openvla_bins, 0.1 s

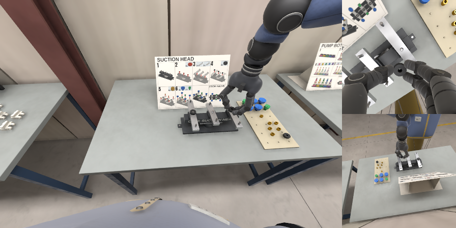R 279 -30 572, 2 66 75, 79 45 -41, 19, tips 0 -22 176, 15 20 178, -15 20 178. Base. Camera 576, 0 -66 -75

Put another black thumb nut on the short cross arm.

117 127 131 128 109 105 8 128 128 128 128 128 128 128 128 128 128 128 128
